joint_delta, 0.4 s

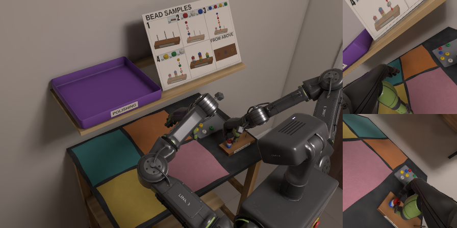R joints -23 126 6 132 57 -36 82, 414 -298 69, -1 1 -100, 100 0 -1, 9, tips 15 29 124, 16 62 126, 7 44 63, -10 42 56, -22 41 51. L joints 105 7 -77 90 -113 99 -101, 488 -62 234, 0 0 -100, -100 0 0, 96, tips 15 12 123, 21 -106 124, 4 -106 125, -13 -107 122, -28 -104 102. Torso joints 312. Base. Camera -127 656 1119, 53 -55 -65, -71 -70 2

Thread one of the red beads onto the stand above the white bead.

R499500500500500500500513t500491500i500511499m500497504r500497503l500499504
